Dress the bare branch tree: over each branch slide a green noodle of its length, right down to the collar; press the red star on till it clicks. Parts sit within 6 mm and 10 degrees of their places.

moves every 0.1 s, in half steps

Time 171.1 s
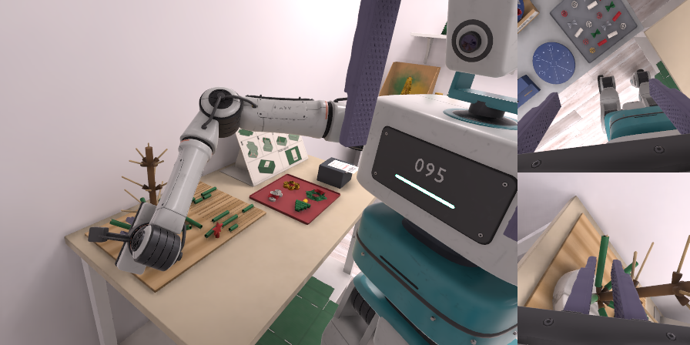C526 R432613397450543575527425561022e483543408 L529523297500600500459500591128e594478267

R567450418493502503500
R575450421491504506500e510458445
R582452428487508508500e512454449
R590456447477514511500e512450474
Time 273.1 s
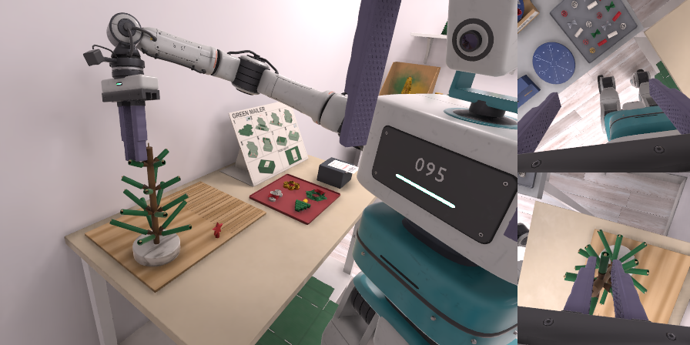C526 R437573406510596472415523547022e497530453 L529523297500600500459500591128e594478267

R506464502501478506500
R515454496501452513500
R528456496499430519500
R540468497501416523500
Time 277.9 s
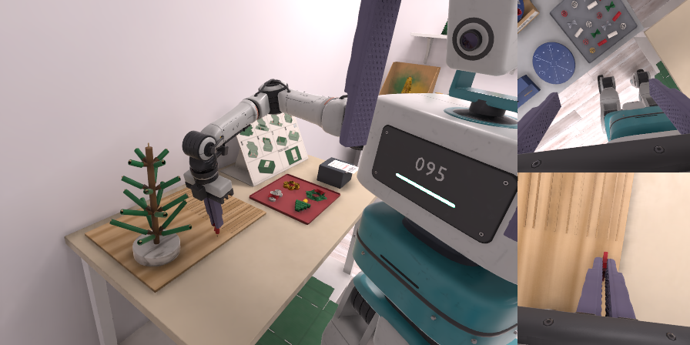C526 R480630432515597521581500441006e515547475 L529523297500600500459500591128e594478267

R485398484498466503500
R481388479495450504500
R476384478496440502500
R472386477497434498500
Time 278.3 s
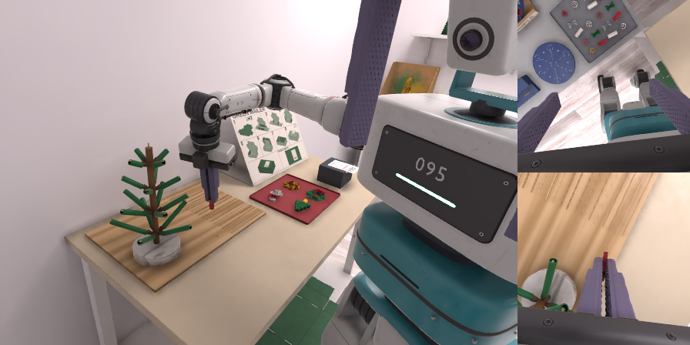C526 R475606428504598520596501472006e516544475 L529523297500600500459500591128e594478267

R465388477498432496500
R458388477498434496500e468468472
R450392476498436496500e466454465
R445398477498438496500e470442463
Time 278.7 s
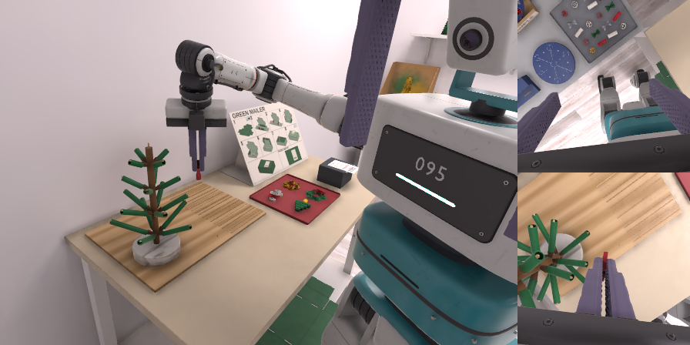C526 R466581423497598518598498522006e509537469 L529523297500600500459500591128e594478267

R436402476500438500500e474438461
R428404473502438504500e476434455
R425414468505440506500e479434450
R423426466506442509500e489436455
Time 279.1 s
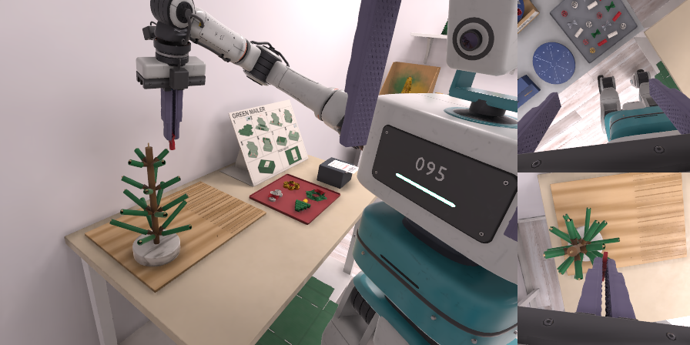C526 R451561417489598516578498563006e504523459 L529523297500600500459500591128e594478267

R437458474505456511500e494458468
R459490485504472508500e496484485
R479504492504486505500
R492504497
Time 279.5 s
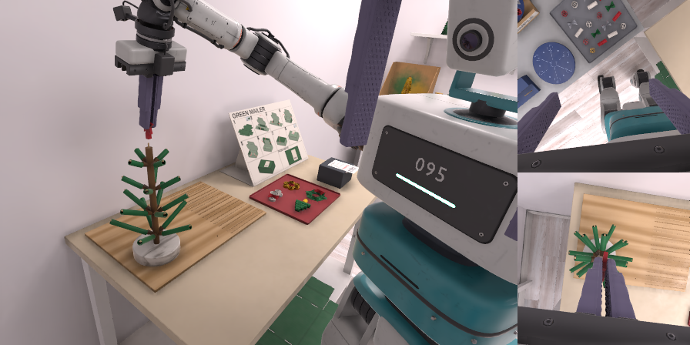C526 R442555413480597516560499580006e502517454 L529522298500600500459500591128e594478267

hold
hold
R500508500497500500500
R500516500
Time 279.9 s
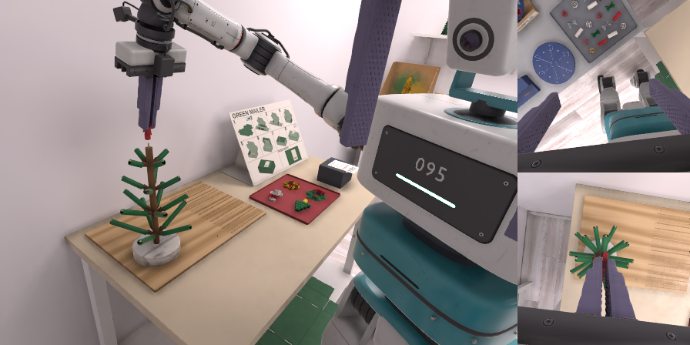C526 R442556413479597515560500580006e502517455 L529523297500600500459500591128e594478267

R500518500
R501516498
R501516498
R500516500
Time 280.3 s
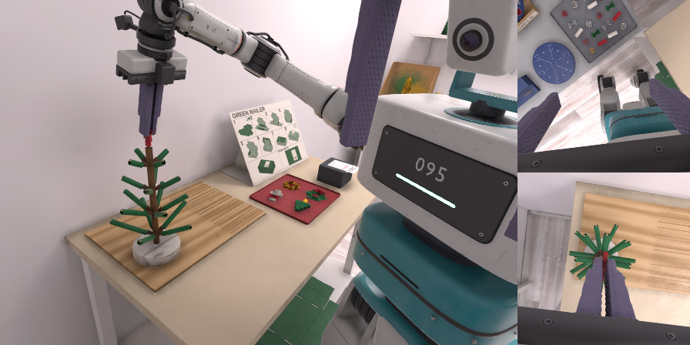C526 R442560413479597515560500580006e502519456 L529523297500600500459500591128e594478267

R500516500
R500516500
R499522502
R499526502
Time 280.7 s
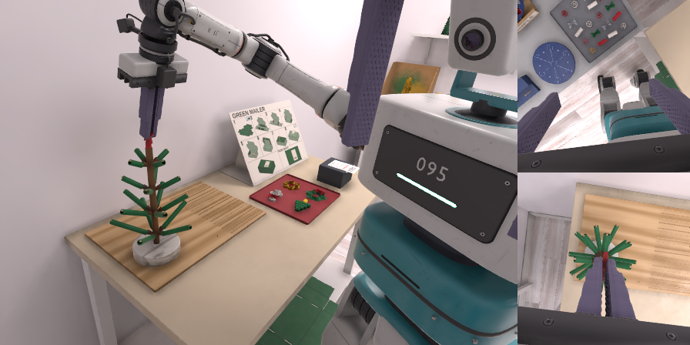C526 R442561413478596515560501580006e502520457 L529522297500600500459500591128e594478267

R499528502
R499530502
R499532502
hold
hold
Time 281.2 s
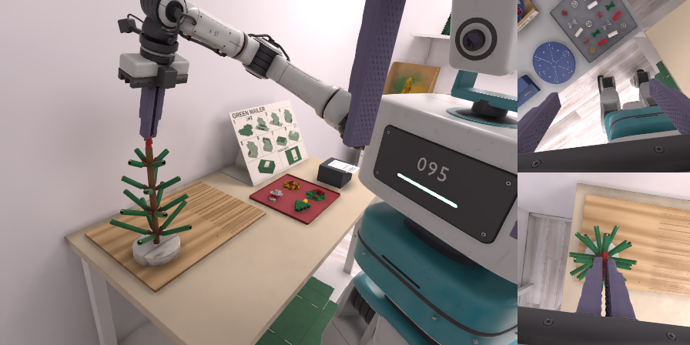C526 R442561413477596515560502580006e503520457 L530522297500600500459500591128e594478267

R499522502
R499514502
R499506502
R500500500
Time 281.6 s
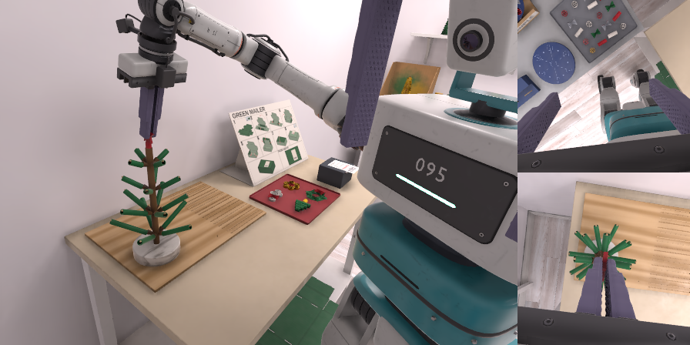C526 R442561413479597515560501580006e502520457 L529523297500600500459500591128e594478267

R500498500
R500496500
hold
hold
R500494500500500500522
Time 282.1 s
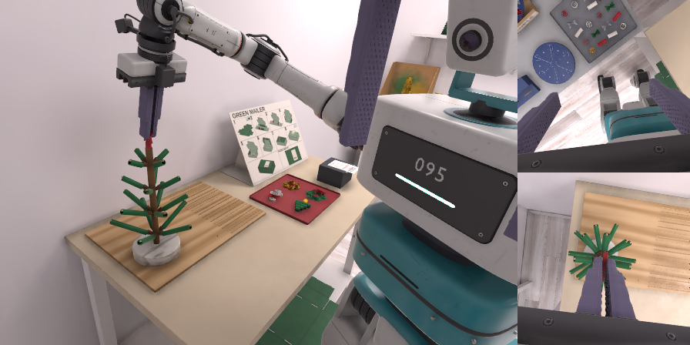C526 R442561413480597515560500580006e502520456 L529522297500600500459500591128e594478267

hold
hold
hold
hold
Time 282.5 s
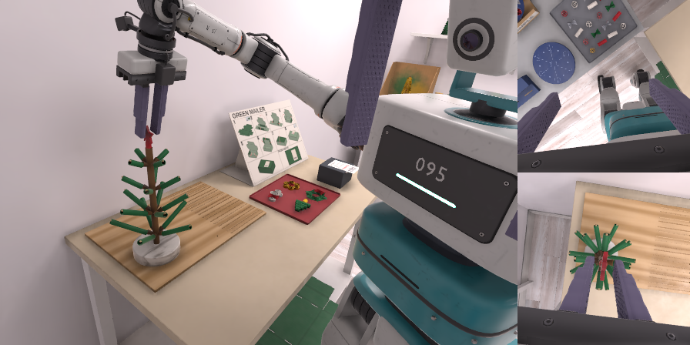C526 R442560413480597515560501580028e502519456 L529522297500600500459500591128e594478267

hold
R501498498
R504488498
R511468488
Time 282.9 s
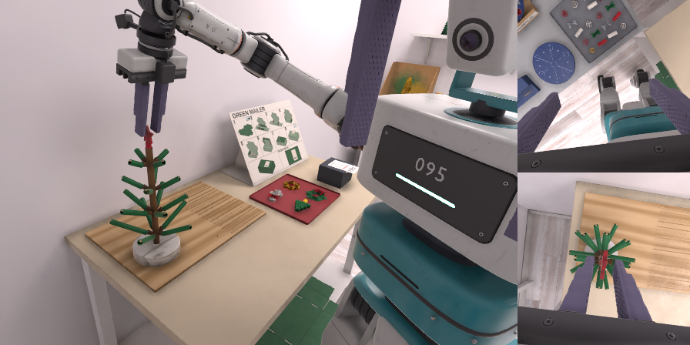C526 R442558412480597515560500580028e502519456 L529522297500600500459500591128e594478267

R524448473e509456481
R543452447500500500512e518434476
R560476420e512442469
R568500406e500462463
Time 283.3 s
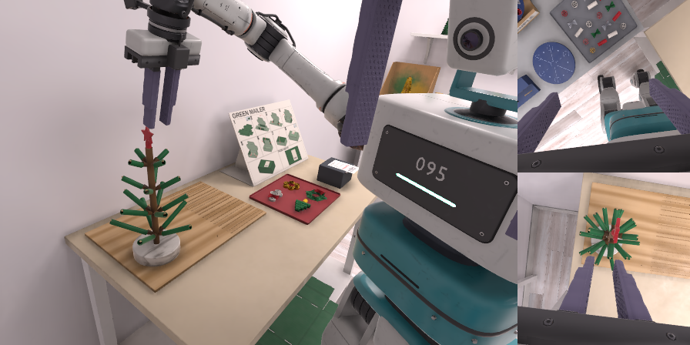C526 R451550401479597515560501580028e504508451 L529522297500600500459500591128e594477267

R569514405500500500500e492474460
R559514419e491480461
R542510446e494486471
R522504469
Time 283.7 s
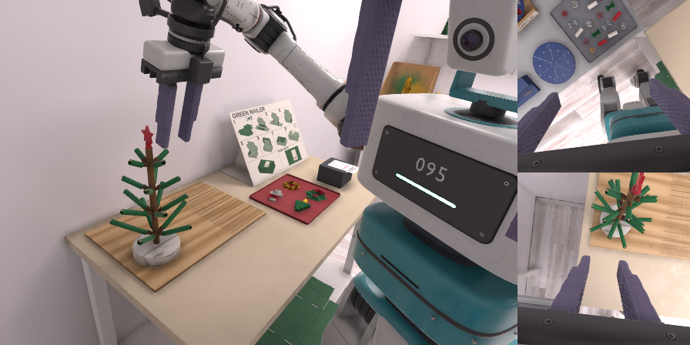C526 R464552384479596516560500580040e503503443 L529523297500600500459500591128e594478267

R508502489
hold
R500502500
hold
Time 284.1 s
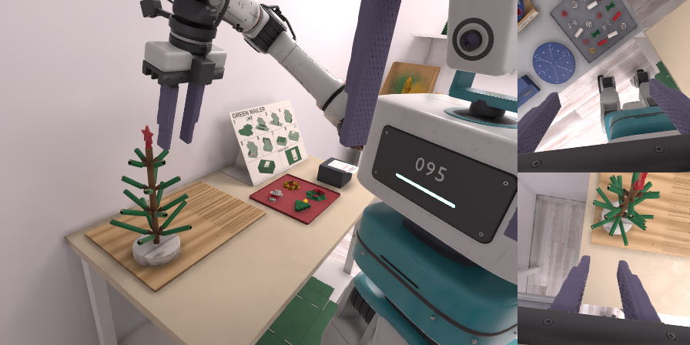C526 R464553383479597515560501580040e503503442 L529522297500600500459500591128e594478267

hold
hold
hold
hold
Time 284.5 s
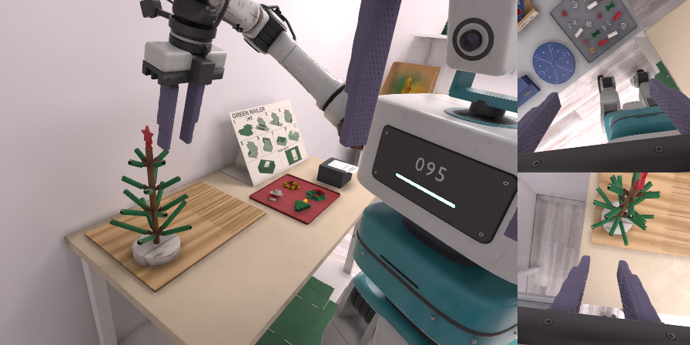C526 R464553383479597515560501580040e503503442 L529522297500600500459500591128e594478267

hold
hold
hold
hold
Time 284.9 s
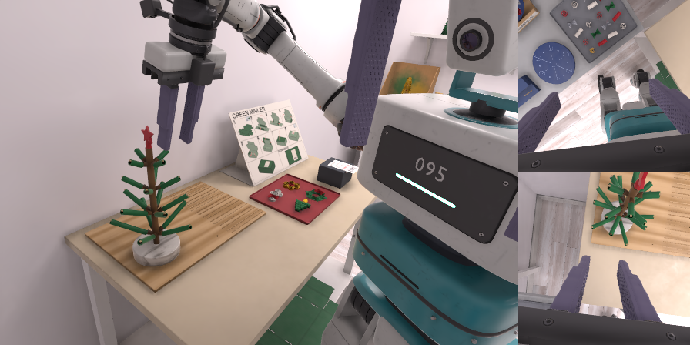C526 R464553383479597515560501580040e503503442 L529522297500600500459500591128e594478267

done
